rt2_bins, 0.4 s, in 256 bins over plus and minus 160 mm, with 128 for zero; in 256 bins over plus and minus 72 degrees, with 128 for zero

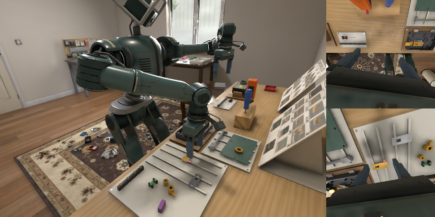R 484 -205 69, -1 0 -100, 1 -100 0, 66. L 401 237 246, -1 0 -100, -22 -98 0, 110. Base. Camera 699 -649 454, -57 71 -42, 79 61 -3

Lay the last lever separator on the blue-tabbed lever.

0 154 82 119 128 128 128 101 128 128 128 128 128 128 0 128 128 128
